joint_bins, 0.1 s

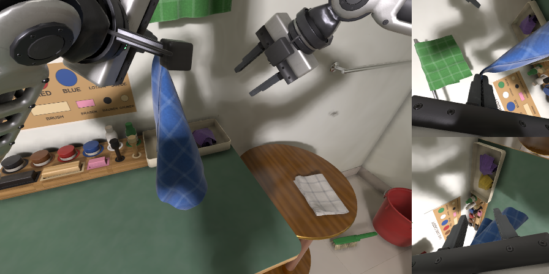R joints 113 58 -96 103 105 -58 -84, 523 -178 1107, 49 48 -73, -58 -45 -68, 50. L joints 75 14 -45 126 23 -105 -70, 468 17 1200, 91 -27 -30, -10 56 -83, 2. Torso joints 378. Base. Head -10 37. Camera 126 -15 1266, 79 -14 -60, -17 -99 0

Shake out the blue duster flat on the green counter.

123 132 129 133 128 136 122 116 128 126 134 127 132 124 133 7 128 128 128 128 128 128
